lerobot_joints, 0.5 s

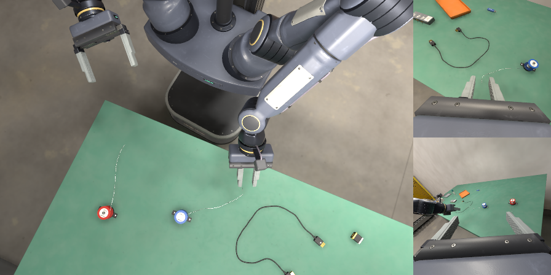R joints -12 -16 -13 139 76 33 78, 369 -105 1073, 63 71 -32, 65 -70 -28, 110. L joints 16 10 11 134 73 -34 113, 427 326 906, 57 33 -75, 50 -87 0, 30. Torso joints 455. Camera 508 243 1682, -17 -10 -98, -49 87 0
{"right_j1.pos": -11.5, "right_j2.pos": -15.8, "right_j3.pos": -12.6, "right_j4.pos": 139.5, "right_j5.pos": 76.4, "right_j6.pos": 33.1, "right_j7.pos": 78.3, "right_grip.pos": 100, "left_j1.pos": 16.3, "left_j2.pos": 9.8, "left_j3.pos": 11.2, "left_j4.pos": 134.3, "left_j5.pos": 72.7, "left_j6.pos": -33.8, "left_j7.pos": 113.3, "left_grip.pos": 27, "t1.pos": 455.2}

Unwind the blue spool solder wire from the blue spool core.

{"right_j1.pos": -11.5, "right_j2.pos": -15.8, "right_j3.pos": -12.5, "right_j4.pos": 139.5, "right_j5.pos": 76.4, "right_j6.pos": 33.1, "right_j7.pos": 78.3, "right_grip.pos": 100, "left_j1.pos": 15.1, "left_j2.pos": 6.8, "left_j3.pos": 11.7, "left_j4.pos": 134.7, "left_j5.pos": 78.6, "left_j6.pos": -33.8, "left_j7.pos": 108.2, "left_grip.pos": 27, "t1.pos": 455.2}
